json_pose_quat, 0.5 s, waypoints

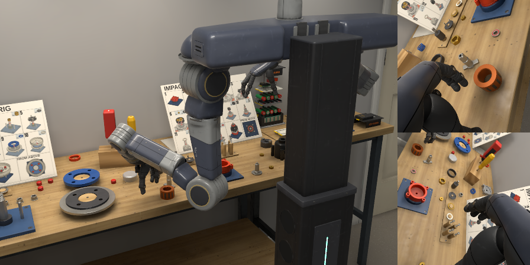R 494 -203 275, 0 -1 -100, 28 96 -1, 96, tips 15 -12 123, 21 106 124, 4 106 125, -13 107 122, -28 104 102. L 364 295 63, 0 0 -100, -72 69 0, 67, tips 15 -6 125, 24 -88 126, 6 -88 125, -10 -40 66, -21 -39 59. Base. Camera -915 649 743, 86 -36 -36, -40 -92 -2
{"right": {"position": [0.494, -0.203, 0.275], "rotation": [0.001, 0.142, 0.990, -0.004], "gripper": 0.096, "thumb": [0.015, -0.012, 0.123], "index": [0.021, 0.106, 0.124], "middle": [0.004, 0.106, 0.125], "ring": [-0.013, 0.107, 0.122], "little": [-0.028, 0.104, 0.102]}, "left": {"position": [0.364, 0.295, 0.063], "rotation": [0.001, -0.392, 0.920, 0.001], "gripper": 0.067, "thumb": [0.015, -0.006, 0.125], "index": [0.024, -0.088, 0.126], "middle": [0.006, -0.088, 0.125], "ring": [-0.010, -0.040, 0.066], "little": [-0.021, -0.039, 0.059]}, "base": [0.000, 0.000, 0.000]}

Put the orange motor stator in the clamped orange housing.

{"right": {"position": [0.495, -0.203, 0.275]}, "left": {"position": [0.365, 0.233, 0.063], "rotation": [0.001, -0.229, 0.973, 0.001], "thumb": [0.015, -0.006, 0.124], "index": [0.023, -0.088, 0.126]}}
